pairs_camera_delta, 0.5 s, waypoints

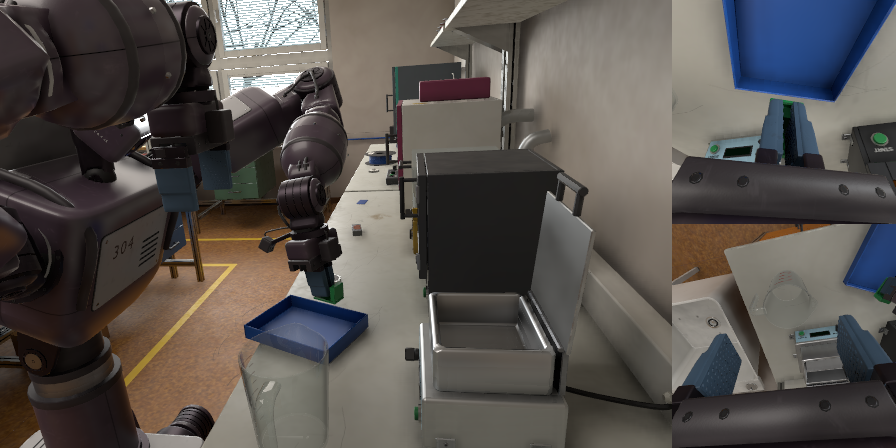R -166 -42 565, 7 95 30, 15 -31 94, 94. L -24 119 857, 21 96 20, 57 -29 77, 7. Camera 1336, -7 -95 -30

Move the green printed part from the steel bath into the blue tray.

R: position x=+0 y=+0 z=+0 rotation rx=+0.0 ry=+0.0 rz=-0.1 | L: position x=-21 y=+40 z=+34 rotation rx=-0.1 ry=-0.9 rz=-0.2 grip=-2
